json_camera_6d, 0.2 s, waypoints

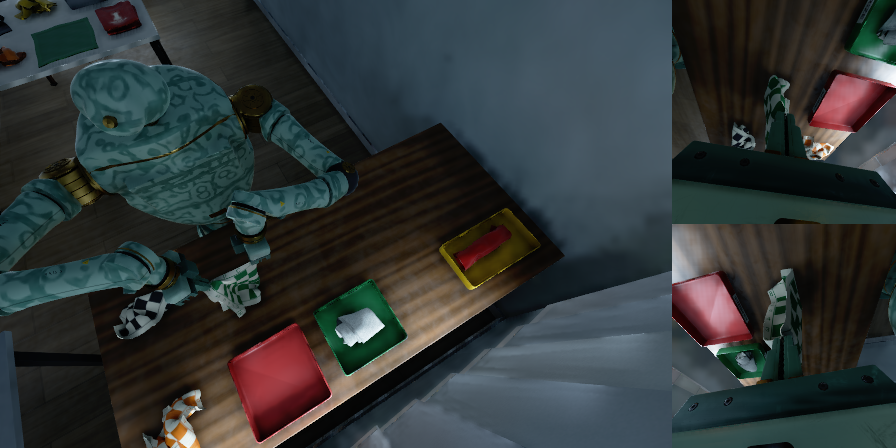R -331 153 757, 26 35 90, -49 -75 44, 3. L -214 90 786, -17 58 80, 50 74 -44, 2. Base. Camera 1005, 0 -42 -91
{"right": {"position": [-0.331, 0.153, 0.757], "rotation": [-0.830, 0.557, 0.020, -0.494, -0.751, 0.438], "gripper": 0.003}, "left": {"position": [-0.214, 0.090, 0.786], "rotation": [0.848, -0.325, 0.418, 0.502, 0.745, -0.439], "gripper": 0.002}, "base": [0.000, 0.000, 0.000]}

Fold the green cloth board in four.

{"right": {"position": [-0.330, 0.152, 0.762], "rotation": [-0.831, 0.556, 0.017, -0.494, -0.752, 0.437], "gripper": 0.004}, "left": {"position": [-0.212, 0.089, 0.792], "rotation": [0.848, -0.327, 0.417, 0.503, 0.745, -0.439], "gripper": 0.003}, "base": [0.000, 0.000, 0.000]}
